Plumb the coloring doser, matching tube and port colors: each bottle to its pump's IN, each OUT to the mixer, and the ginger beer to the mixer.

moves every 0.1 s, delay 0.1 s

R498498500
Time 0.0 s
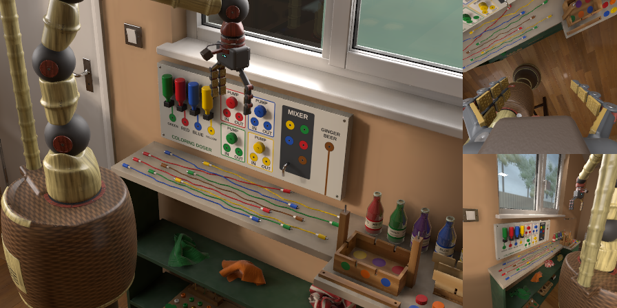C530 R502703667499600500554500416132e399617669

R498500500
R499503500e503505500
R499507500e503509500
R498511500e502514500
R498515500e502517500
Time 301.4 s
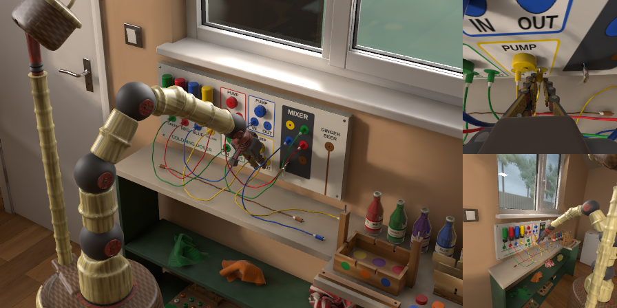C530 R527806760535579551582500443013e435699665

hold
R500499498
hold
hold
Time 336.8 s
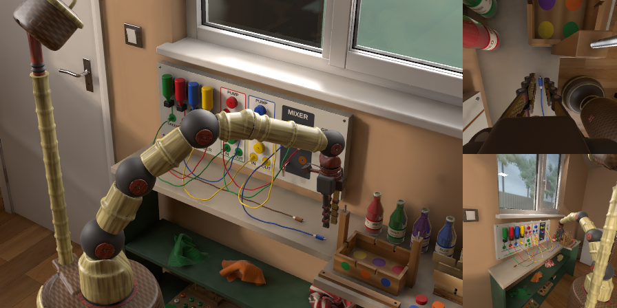C530 R579817686502600499444500417019e481719660

R498509500501506502500
hold
hold
R499498501
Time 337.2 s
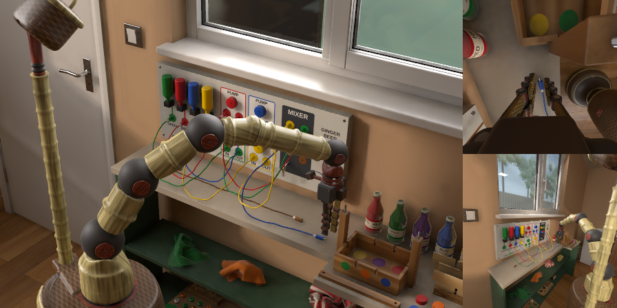C530 R579821686499600500438500422019e482721660

hold
R496501502500498500500
R490503505500495499500
R485506508500493499500
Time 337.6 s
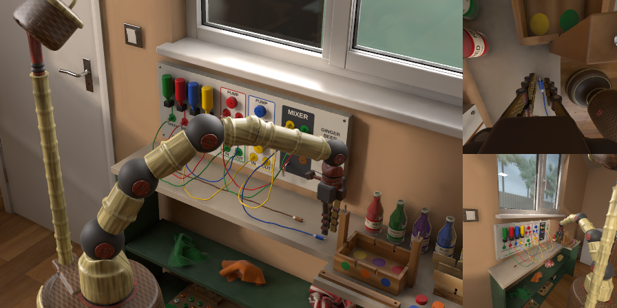C530 R579822686500600500440500420019e481720661

R481508511500491499500
R483510510500491500500
R488512507500494500500
R493513504500497500500
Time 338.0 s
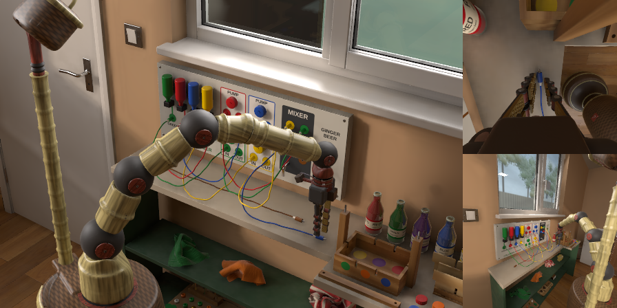C530 R572826691500600500450500414019e478718662

R497513501
R498509500
R498504499500500500500
hold
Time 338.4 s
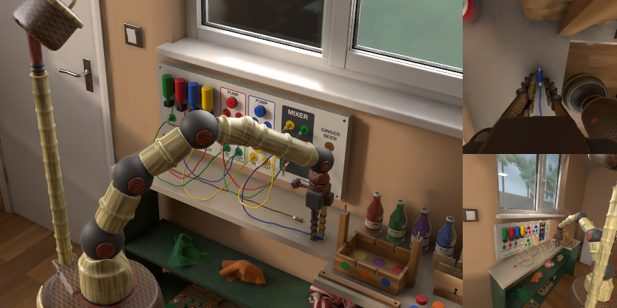C530 R571831691501600500451500413019e478719663

R499502500500500500492
hold
hold
hold
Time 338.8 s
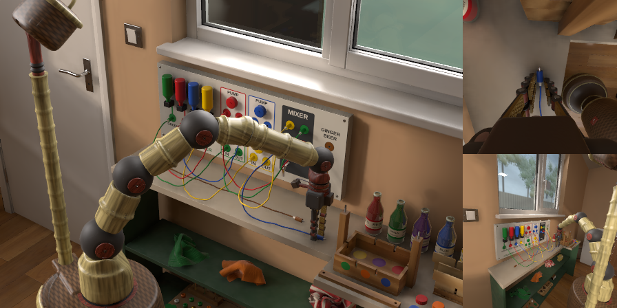C530 R571831691501600500451500413019e479719663

hold
hold
hold
hold
R499491500
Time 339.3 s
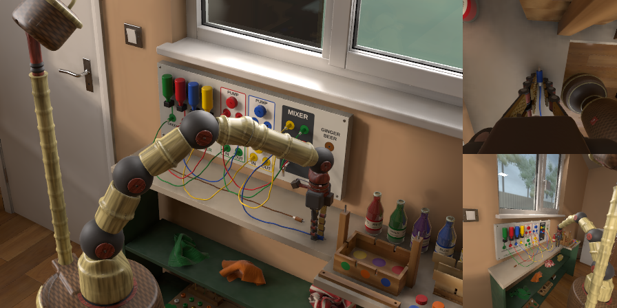C530 R571831691501600500451500413013e479719663

R497479500500499500500
R492463498500496499500
R486455496500493498500
R479452494499489496500
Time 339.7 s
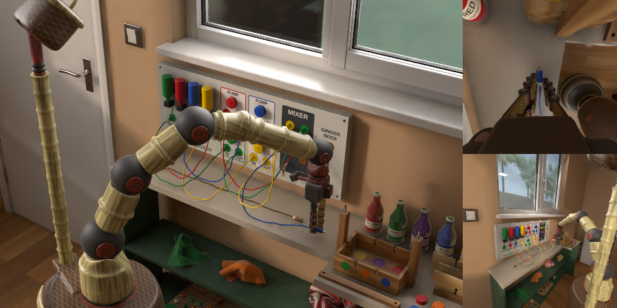C530 R568819691502600500456501410013e472713661

R472454493498485496500
R469455493498482496500
R469457493498482497500
R468459497499482497500
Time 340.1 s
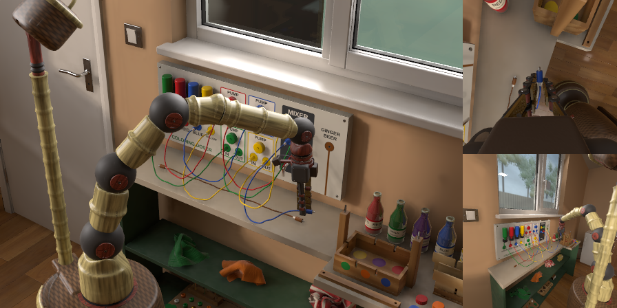C530 R556800687509600499480501402013e454701656

R468462503499482496500
R466466511499482496500
R465471519500482497500
R464474526501482497500
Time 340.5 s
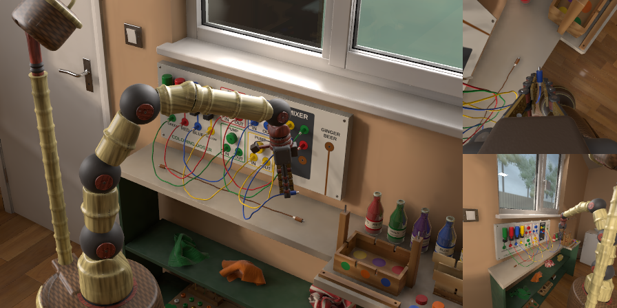C530 R541786692515599502507501400013e436694652

R463476529501482496500
R463477531501483496500
R463477531501483497500
R464478532501482497500
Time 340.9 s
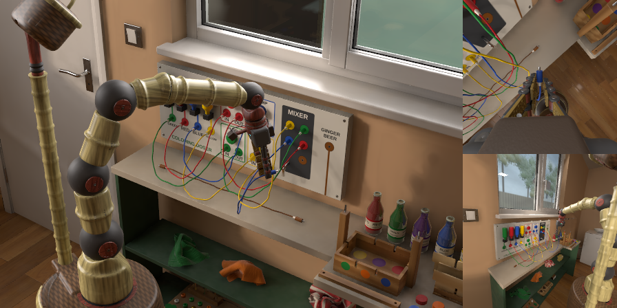C530 R526776705521598507532500405013e422690649

R466479532502482497500
R473482534502482497500
R481487538503482497500
R493495543503482497500
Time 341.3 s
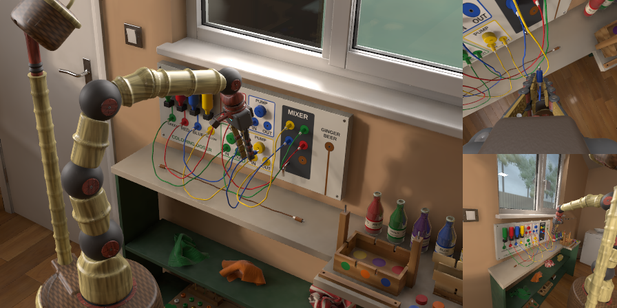C530 R514769720523596515556499417013e416689647

R503501546503482497500
R511505548504482497500
R514506548504483497500
R515507544504486498500
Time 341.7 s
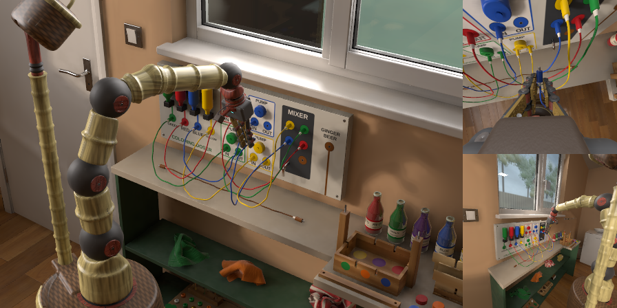C530 R517771741522594524576499435013e424691655

R516508539503489498500
R515508529
R512506519502498499500
R507503508
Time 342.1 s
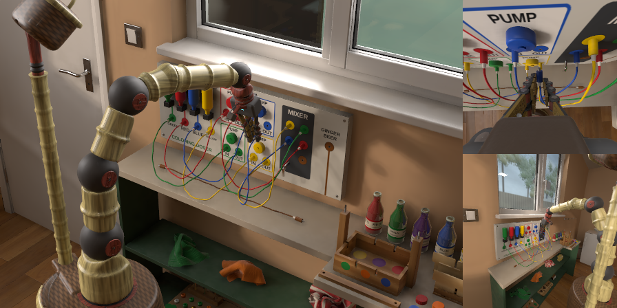C530 R523775754521594529582499443013e432694664

hold
hold
hold
R500499499500500500500
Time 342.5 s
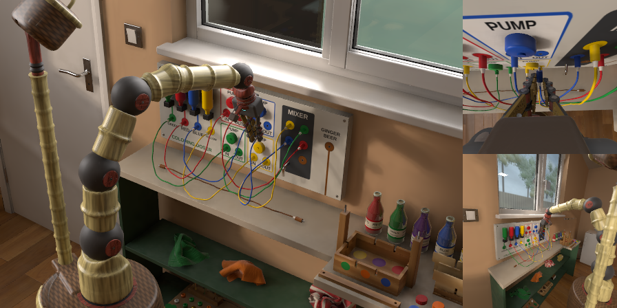C530 R523775755521593530582499443013e433695664

hold
R502497501
R507496505
R510496508500500501500
